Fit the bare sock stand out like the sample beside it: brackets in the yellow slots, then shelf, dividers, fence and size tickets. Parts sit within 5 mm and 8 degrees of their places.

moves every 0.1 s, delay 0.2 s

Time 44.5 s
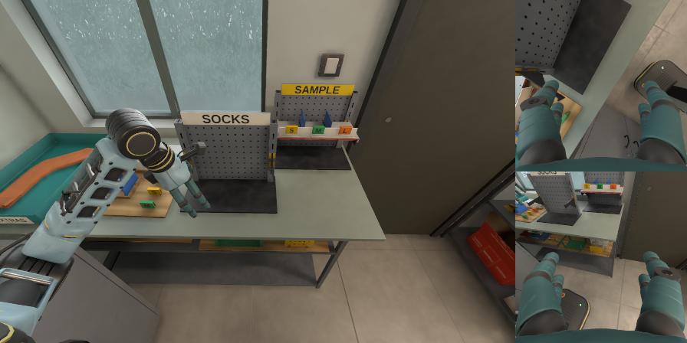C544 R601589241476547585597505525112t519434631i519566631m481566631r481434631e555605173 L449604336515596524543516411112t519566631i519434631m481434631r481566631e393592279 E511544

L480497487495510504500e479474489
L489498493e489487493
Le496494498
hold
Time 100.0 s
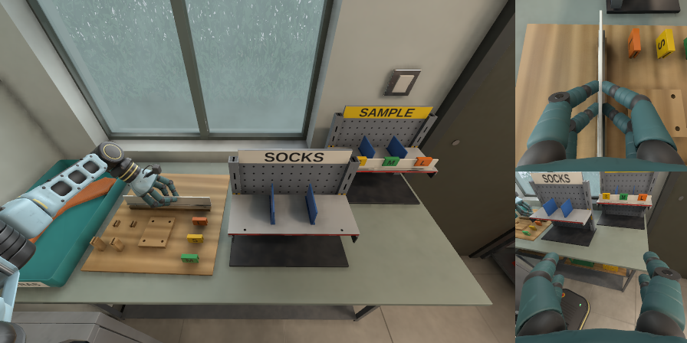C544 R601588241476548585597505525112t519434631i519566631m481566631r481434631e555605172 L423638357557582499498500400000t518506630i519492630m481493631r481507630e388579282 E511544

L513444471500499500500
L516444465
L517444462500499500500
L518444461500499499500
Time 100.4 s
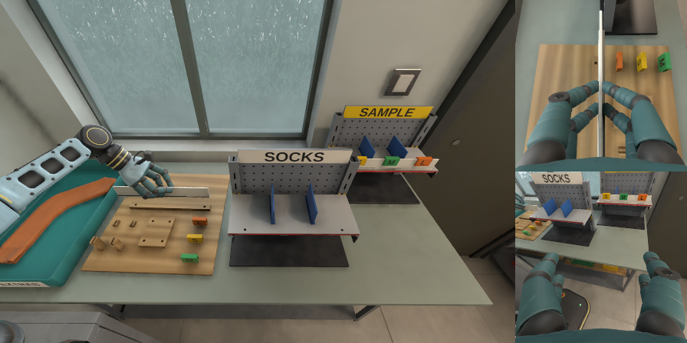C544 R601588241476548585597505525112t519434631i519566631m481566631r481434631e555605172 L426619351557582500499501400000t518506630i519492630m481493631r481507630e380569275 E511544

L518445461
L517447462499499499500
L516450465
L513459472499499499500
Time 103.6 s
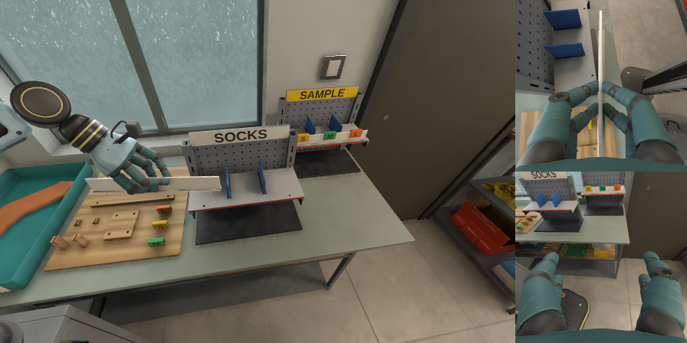C544 R601588241476548585597505525112t519434631i519566631m481566631r481434631e556605173 L446588328557582503503501400000t518506630i519492630m481493631r481507630e374556264 E511544

L566514500502495500500
L566514502502495500500
L565514507502495500500
L563515513502495500500
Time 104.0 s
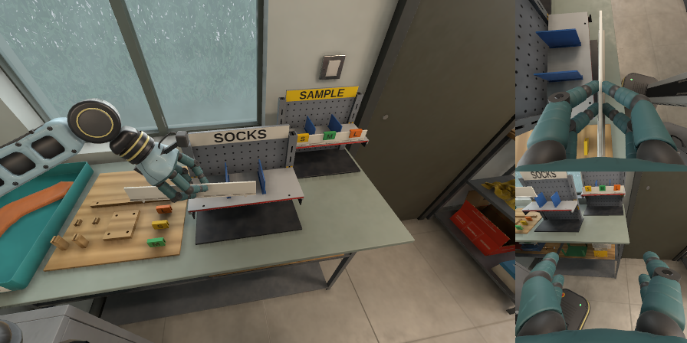C544 R601588241476548585597505525112t519434631i519566631m481566631r481434631e555605173 L467593327556582507509503400000t518506630i519492630m481493631r481507630e382569278 E511544

L553519521502495500500
L540524525
L523525524e521511514
L509523519501499499500
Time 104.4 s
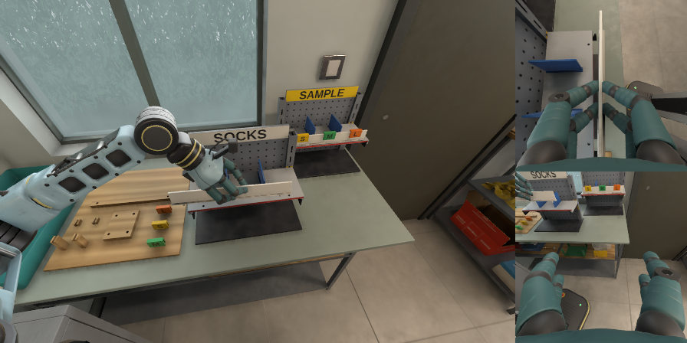C544 R601588241476548585597505525112t519434631i519566631m481566631r481434631e555605173 L488599333555582511514504401000t518506630i519492630m481493631r481507630e396579291 E511544

L501515512
hold
hold
hold
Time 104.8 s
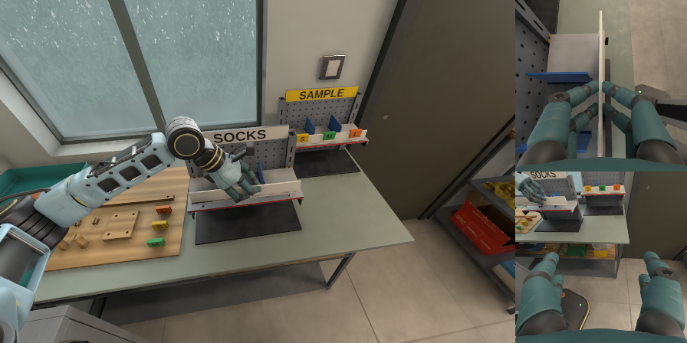C544 R601588241476548585597505525112t519434631i519566631m481566631r481434631e555605172 L492607339556582512515504401000t518506630i519492630m481493631r481507630e399581293 E511544

hold
L500501499501499500500
L500503499
L499505499
L499505500
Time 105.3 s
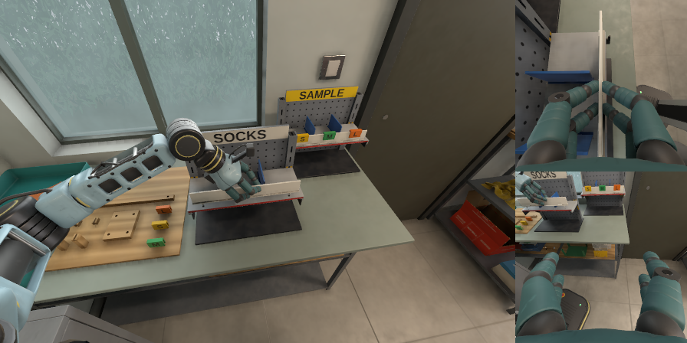C544 R601588241476548585597505525112t519434631i519566631m481566631r481434631e555605173 L492607339556582513516505401000t518506630i519492630m481493631r481507630e398581292 E511544

L499505500
L500505499
L500506499
L500506499
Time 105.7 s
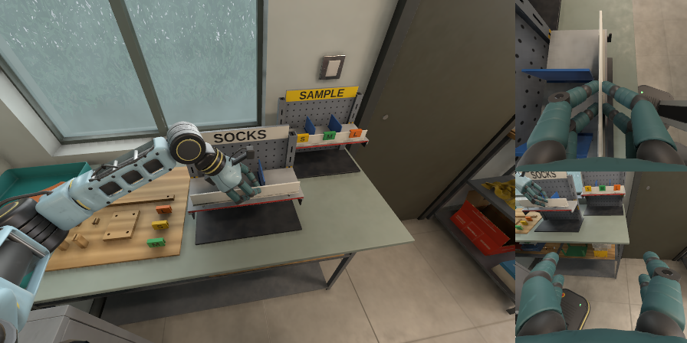C544 R601588241476548585597505525112t519434631i519566631m481566631r481434631e555605173 L492609340556582514516506401000t518506630i519492630m481493631r481507630e398581292 E511544

L500506499
L500505499
hold
L499501499
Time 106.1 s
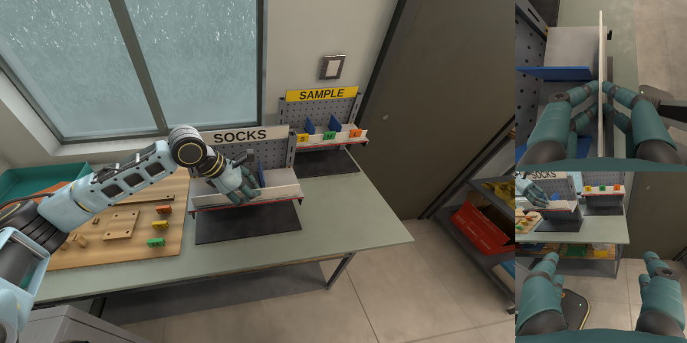C544 R601588241476548585597505525112t519434631i519566631m481566631r481434631e555605173 L492611340556582514516506401000t518506630i519492630m481493631r481507630e398582292 E511544

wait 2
Lt500490495i500516492m500518490r500484492
Lt500499500i500499500m500499500r500500501
Lt500502500i500498500m500498500r500502500
Lt500504500i500496500m500496500r500504500
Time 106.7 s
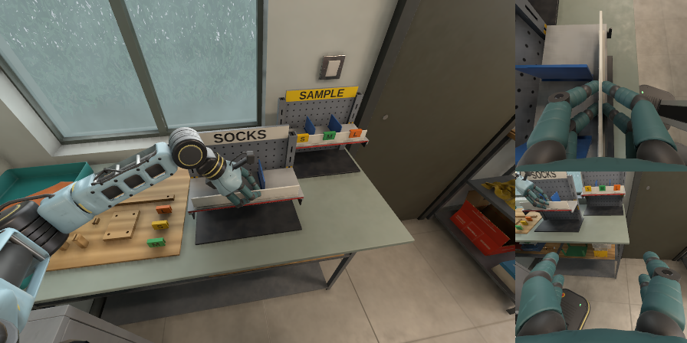C544 R601588241476548585597505525112t519434631i519566631m481566631r481434631e555605173 L492612340556582514516506401000t518507630i519491631m481492631r481508631e398582292 E511544

Lt500511500i500491500m500490500r500511500
Lt500513500i500489500m500488500r500512500
Lt500509500i500492500m500491500r500508500
Lm500496500
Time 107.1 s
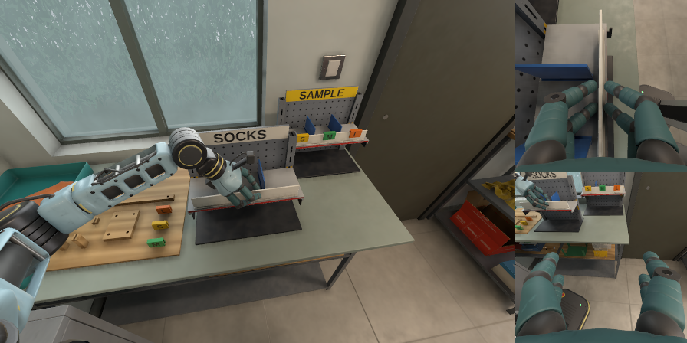C544 R601588241476548585597505525112t519434631i519566631m481566631r481434631e555605173 L492612340556582514516506401017t518517630i519483631m481484631r481517631e398582291 E511544

Lt500501501i500499500
hold
L500494499
L500484498
L496471497
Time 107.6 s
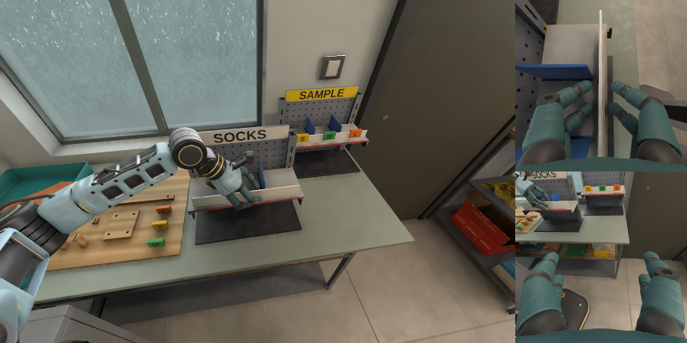C544 R601588241476548585597505525112t519434631i519566631m481566631r481434631e555605173 L492612340556582514516506401025t518521631i519479631m481480631r481520631e398582292 E511544

L488460496500500499500
L475455496500500498500
L462456497499501497500
L450461499499501495500
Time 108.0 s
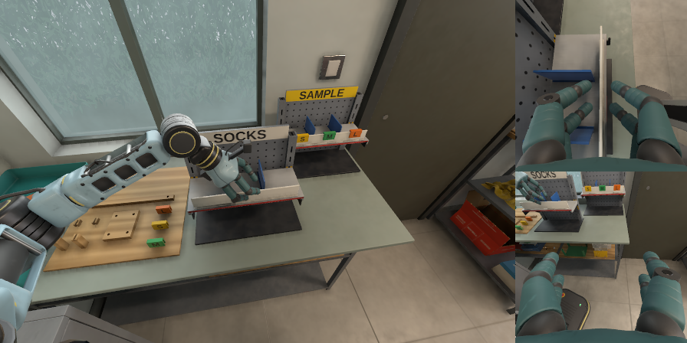C544 R601588241476548585597505525112t519434631i519566631m481566631r481434631e555605173 L488600339556581514516506402025t518521631i519479631m481480631r481520631e396578291 E511544

L443465500499501494500
L439475502500501494500
L436487504499501494500
L436504507499501494500
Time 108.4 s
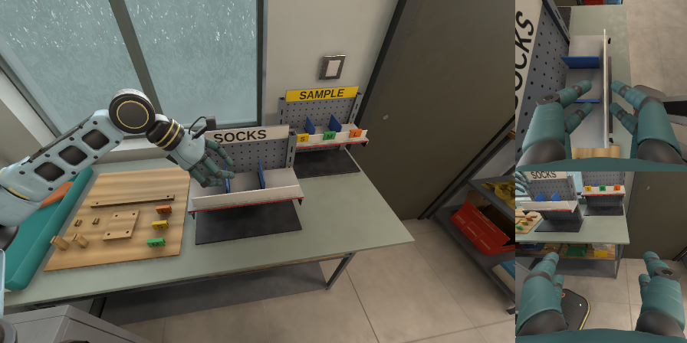C544 R601588241476547585597505525112t519434631i519566631m481566631r481434631e555605173 L470587339562578513516504401025t518521631i519479631m481480631r481520631e385571282 E511544

L439519510499501495500
L444532512500501495500
L449541513500500496500
L453547514500500496500
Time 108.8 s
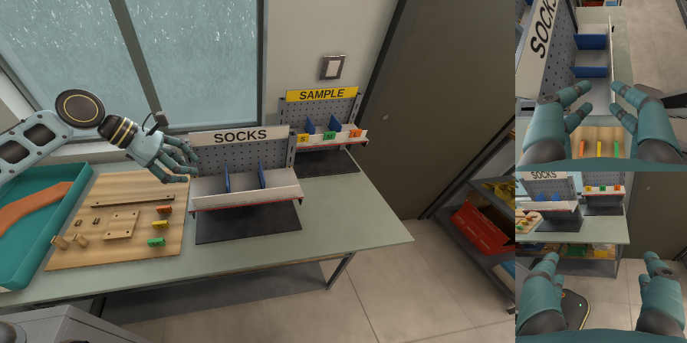C544 R601588241476547585597505525112t519434631i519566631m481566631r481434631e555605173 L449592342567573511514502401025t518521631i519479631m481480631r481520631e376563269 E511544

L457550514499500497500
L459552513500500497500
L461553513500500497500
L464552512500500498500e507522509
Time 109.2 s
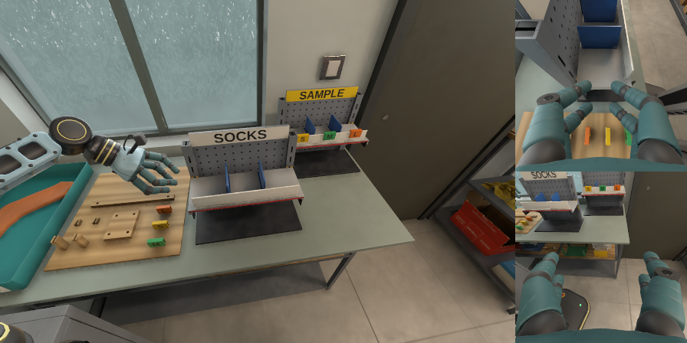C544 R601588241476548585597505525112t519434631i519566631m481566631r481434631e555605173 L433608347571569511514501401025t518521631i519479631m481480631r481520631e376564267 E511544

L468551512500500498500e511527515
L476545512500500499500e513526516
L486537510e512521514
L494525506e509515510
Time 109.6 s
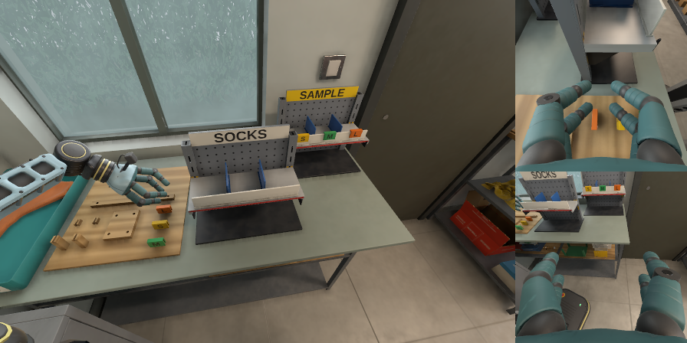C544 R601588241476548585597505525112t519434631i519566631m481566631r481434631e556605173 L421626351574567510514500401025t518521631i519479631m481480631r481520631e379573271 E511544

L499513503500500501500e505508505
hold
hold
hold
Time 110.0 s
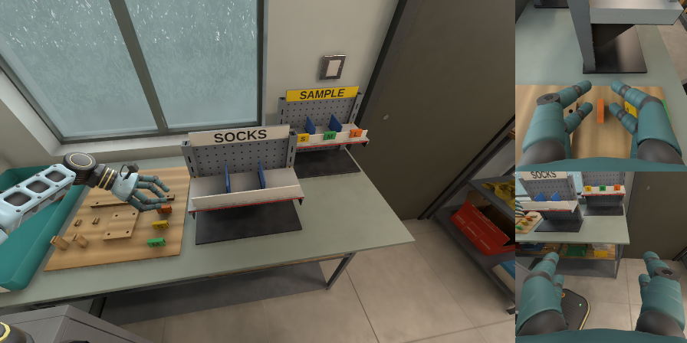C544 R601588241476548585597505525112t519434631i519566631m481566631r481434631e555605172 L419632353574567510514500401025t518521631i519479631m481480631r481520631e381577273 E511544

hold
L500505500
L500511500
L501518499
L501520499
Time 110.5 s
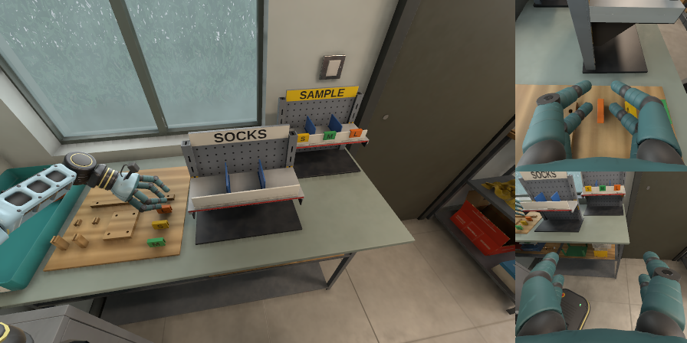C544 R601588241476548585597505525112t519434631i519566631m481566631r481434631e556605173 L419633353574567510514500401025t518521631i519479631m481480631r481520631e382577274 E511544

L501519499
L501516499
hold
L501504499
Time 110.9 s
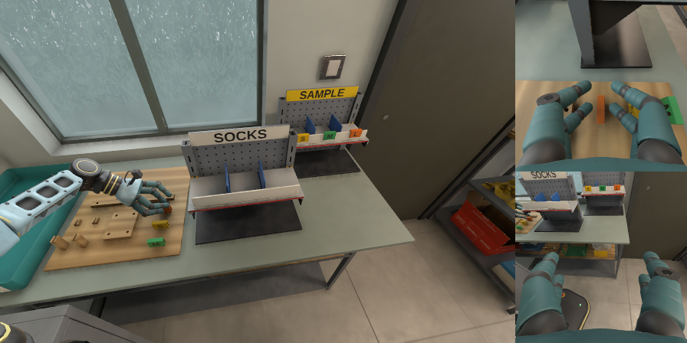C544 R601588241476548585597505525112t519434631i519566631m481566631r481434631e556605173 L420640353574567510514500401025t518521631i519479631m481480631r481520631e384581275 E511544

hold
hold
hold
Lm500506501r500495501
hold
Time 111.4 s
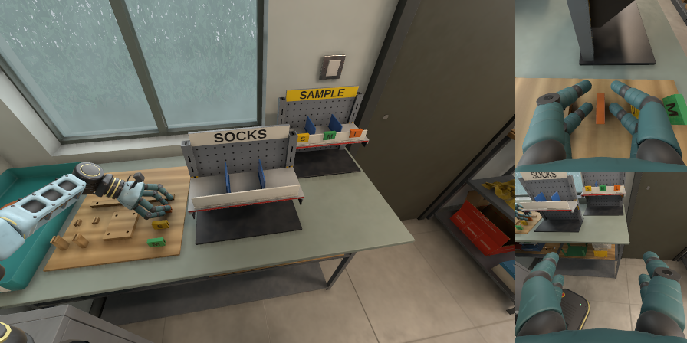C544 R601588241476548585597505525112t519434631i519566631m481566631r481434631e556605173 L420642353574567510514500401025t518521631i519479631m481480631r481520631e384581275 E511544

Lm500506501r500495501
Lm500508499r500493500
Lm500507499r500492499
Lm500506499
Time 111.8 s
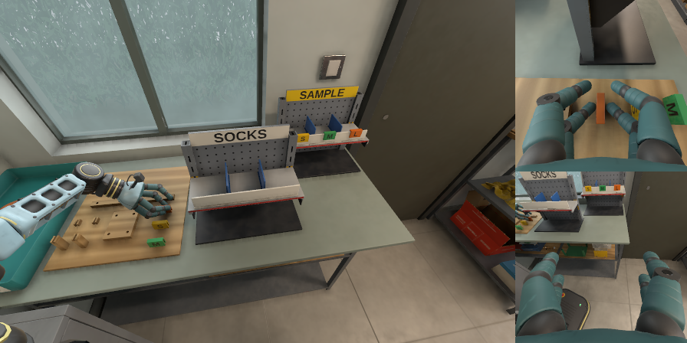C544 R601588241476548585597505525112t519434631i519566631m481566631r481434631e556605173 L420642353574567510514500401025t518521631i519479631m481487632r481514632e384581275 E511544

Lm500509498r500492499
Lm500511497r500491498
Lm500512495r500490497
Lm500513495r500488495
Lr500487495
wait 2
L500490500
L501478499
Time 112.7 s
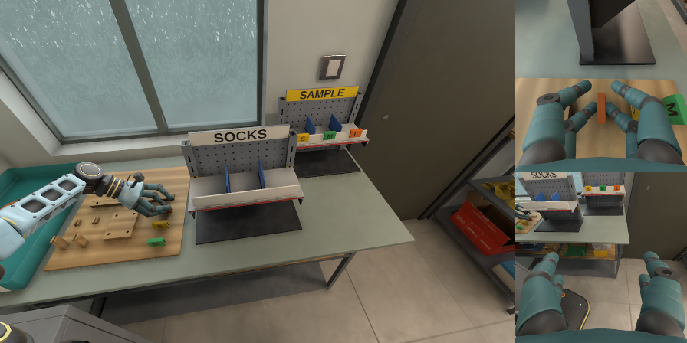C544 R601588241476548585597505525112t519434631i519566631m481566631r481434631e555605173 L420642353574567510514500401025t518521631i519479631m481489633r481512633e384581275 E511544

L505462497
L511451493
L520445488
L527444483
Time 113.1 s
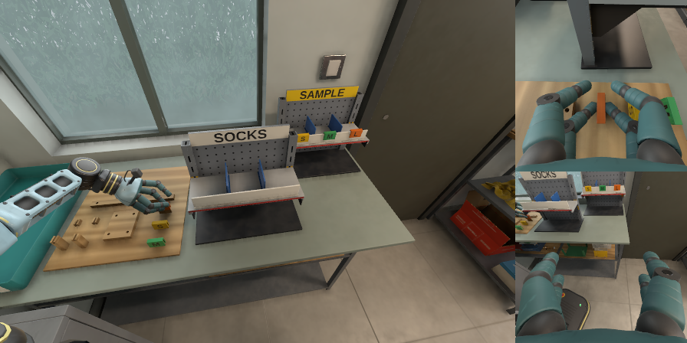C544 R601588241476548585597505525112t519434631i519566631m481566631r481434631e556605172 L420634352573567510514500401025t518521631i519479631m481488633r481512633e381576272 E511544

L533445480
L535445479
L537446479
L539448480500500499500
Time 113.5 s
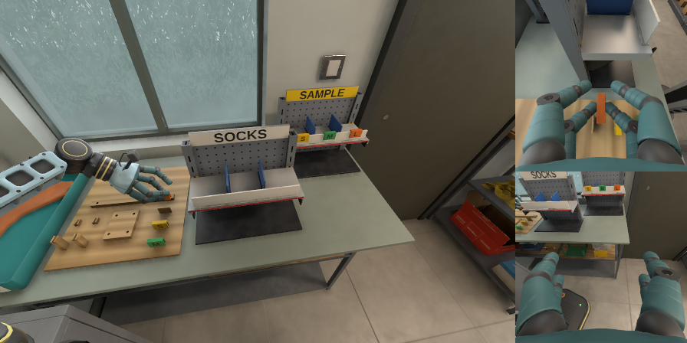C544 R601588241476548585597505525112t519434631i519566631m481566631r481434631e556605173 L429615347573568511514500401025t518521631i519479631m481488633r481512633e376564267 E511544

L544452481
L549456483
L555462486
L559469489500500499500e509518521
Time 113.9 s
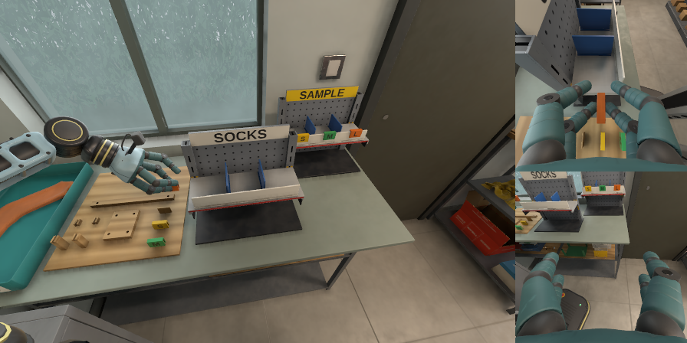C544 R601588241476548585597505525112t519434631i519566631m481566631r481434631e555605173 L443597341573568511515500401025t518521631i519479631m481488633r481512633e374559265 E511544

L563477492e516525531
L565484495e522528537
L567491497501500499500e529531541
L568497500501499499500
